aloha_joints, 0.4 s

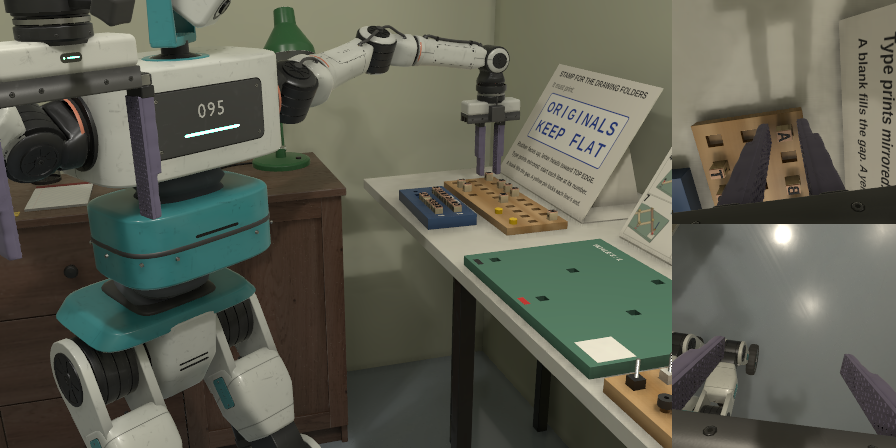R joints 152 52 -131 91 -55 102 -150, 417 -345 287, 0 0 -100, 0 -100 0, 128. L joints 58 108 -82 46 113 -81 -96, 106 817 41, 0 0 -100, 55 84 0, 30. Torso joints 304. Base. Camera 1031 -629 500, -67 67 -33, 71 70 -3
[1.015, 1.879, -1.432, 0.797, 1.968, -1.406, -1.681, 0.23, 2.662, 0.902, -2.289, 1.595, -0.967, 1.779, -2.622, 1.00, 0.304, 0.000, 0.000, 0.000]

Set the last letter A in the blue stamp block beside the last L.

[1.023, 1.875, -1.458, 0.800, 1.977, -1.390, -1.682, 0.00, 2.662, 0.901, -2.289, 1.595, -0.967, 1.779, -2.622, 1.00, 0.304, 0.000, 0.000, 0.000]
